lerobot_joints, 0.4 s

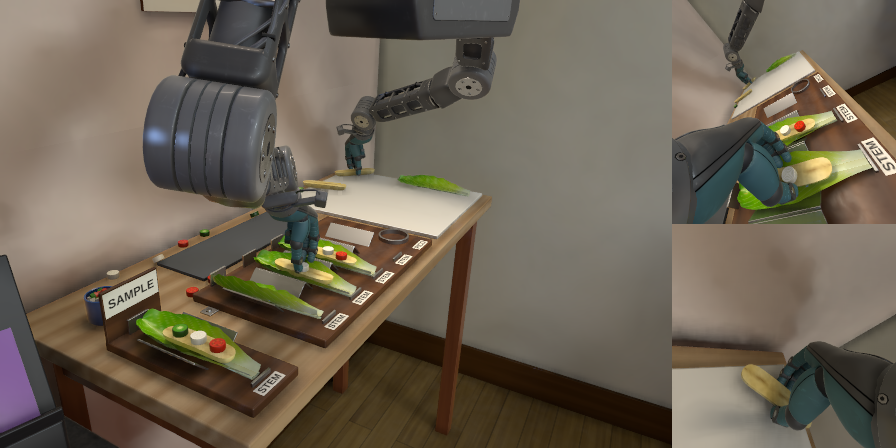R joints 10 41 -19 66 10 -46 50, 516 -558 30, -7 -11 -99, 82 -58 0, 27, tips 15 26 124, 24 67 126, 6 67 125, -10 42 59. L joints -30 43 -40 125 20 -39 -21, 160 90 59, 0 0 -100, -39 92 0, 31, tips 15 -24 125, 24 -70 126, 6 -70 126, -10 -40 64. Torso joints 582. Base. Camera -430 745 479, 57 -73 -37, -78 -62 2
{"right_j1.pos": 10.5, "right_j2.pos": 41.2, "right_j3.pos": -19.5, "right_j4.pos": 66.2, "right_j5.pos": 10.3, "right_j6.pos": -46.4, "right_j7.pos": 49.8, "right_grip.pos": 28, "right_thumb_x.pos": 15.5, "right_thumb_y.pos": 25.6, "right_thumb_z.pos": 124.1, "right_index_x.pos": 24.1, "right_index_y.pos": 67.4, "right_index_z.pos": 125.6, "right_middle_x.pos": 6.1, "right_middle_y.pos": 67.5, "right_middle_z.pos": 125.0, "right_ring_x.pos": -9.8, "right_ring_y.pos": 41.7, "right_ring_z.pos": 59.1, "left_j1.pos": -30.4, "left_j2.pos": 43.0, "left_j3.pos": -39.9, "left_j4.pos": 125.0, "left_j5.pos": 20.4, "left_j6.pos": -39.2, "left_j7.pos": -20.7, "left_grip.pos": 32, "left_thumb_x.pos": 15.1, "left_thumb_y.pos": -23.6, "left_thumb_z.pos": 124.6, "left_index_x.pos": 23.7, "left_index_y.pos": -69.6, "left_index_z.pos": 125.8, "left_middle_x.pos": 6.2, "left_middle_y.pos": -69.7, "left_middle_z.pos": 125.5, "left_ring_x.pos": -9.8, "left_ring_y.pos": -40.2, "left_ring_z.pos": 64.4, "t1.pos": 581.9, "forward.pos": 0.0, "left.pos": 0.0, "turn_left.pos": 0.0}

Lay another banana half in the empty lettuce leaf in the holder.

{"right_j1.pos": 7.4, "right_j2.pos": 45.2, "right_j3.pos": -17.1, "right_j4.pos": 76.1, "right_j5.pos": 13.0, "right_j6.pos": -52.9, "right_j7.pos": 50.0, "right_grip.pos": 13, "right_thumb_x.pos": 15.9, "right_thumb_y.pos": 30.5, "right_thumb_z.pos": 123.1, "right_index_x.pos": 23.8, "right_index_y.pos": 65.1, "right_index_z.pos": 125.2, "right_middle_x.pos": 6.0, "right_middle_y.pos": 65.5, "right_middle_z.pos": 124.8, "right_ring_x.pos": -9.8, "right_ring_y.pos": 41.8, "right_ring_z.pos": 59.1, "left_j1.pos": -31.3, "left_j2.pos": 49.0, "left_j3.pos": -37.1, "left_j4.pos": 131.0, "left_j5.pos": 25.0, "left_j6.pos": -40.9, "left_j7.pos": -21.2, "left_grip.pos": 21, "left_thumb_x.pos": 15.2, "left_thumb_y.pos": -29.5, "left_thumb_z.pos": 124.7, "left_index_x.pos": 23.7, "left_index_y.pos": -63.8, "left_index_z.pos": 125.9, "left_middle_x.pos": 6.2, "left_middle_y.pos": -64.0, "left_middle_z.pos": 125.5, "left_ring_x.pos": -9.8, "left_ring_y.pos": -40.3, "left_ring_z.pos": 66.1, "t1.pos": 582.5, "forward.pos": 0.1, "left.pos": 0.1, "turn_left.pos": 0.0}
